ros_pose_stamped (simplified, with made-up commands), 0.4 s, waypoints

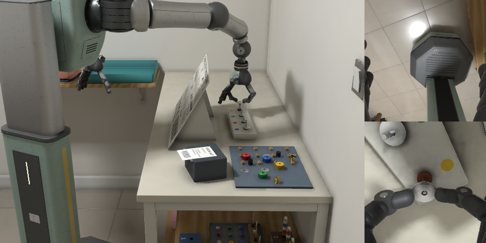R 605 -480 68, 0 0 -100, 0 100 0, 21, tips 0 -21 129, 23 82 143, 0 18 130, -23 82 143. L 454 171 90, 0 0 -100, 0 -100 0, 126, tips 0 76 145, 23 -74 147, 0 -74 147, -23 -74 147. Base. Camera -1171 -1075 721, 83 41 -37, 44 -90 -1
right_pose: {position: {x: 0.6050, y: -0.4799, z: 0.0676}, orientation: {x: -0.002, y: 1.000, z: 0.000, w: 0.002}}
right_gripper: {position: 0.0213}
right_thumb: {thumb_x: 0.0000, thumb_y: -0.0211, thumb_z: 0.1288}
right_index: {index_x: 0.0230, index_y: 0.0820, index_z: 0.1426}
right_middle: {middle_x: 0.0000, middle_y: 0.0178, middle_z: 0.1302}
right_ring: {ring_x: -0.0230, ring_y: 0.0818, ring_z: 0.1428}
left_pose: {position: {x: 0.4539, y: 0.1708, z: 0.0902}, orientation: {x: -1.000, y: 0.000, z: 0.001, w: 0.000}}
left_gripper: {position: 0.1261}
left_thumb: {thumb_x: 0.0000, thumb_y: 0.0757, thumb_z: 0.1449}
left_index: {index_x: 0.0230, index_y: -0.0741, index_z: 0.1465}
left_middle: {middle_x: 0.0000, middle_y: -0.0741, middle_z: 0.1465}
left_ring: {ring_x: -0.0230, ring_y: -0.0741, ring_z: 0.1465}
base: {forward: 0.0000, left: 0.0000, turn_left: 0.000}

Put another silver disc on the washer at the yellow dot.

right_pose: {position: {x: 0.6051, y: -0.4804, z: 0.0630}, orientation: {x: -0.002, y: 1.000, z: 0.000, w: 0.002}}
right_gripper: {position: 0.0065}
right_thumb: {thumb_x: 0.0000, thumb_y: -0.0183, thumb_z: 0.1274}
right_index: {index_x: 0.0230, index_y: 0.0817, index_z: 0.1427}
right_middle: {middle_x: 0.0000, middle_y: 0.0133, middle_z: 0.1282}
right_ring: {ring_x: -0.0230, ring_y: 0.0819, ring_z: 0.1428}
left_pose: {position: {x: 0.4538, y: 0.1707, z: 0.0903}, orientation: {x: -1.000, y: 0.000, z: 0.001, w: 0.000}}
base: {forward: -0.0001, left: -0.0001, turn_left: 0.000}
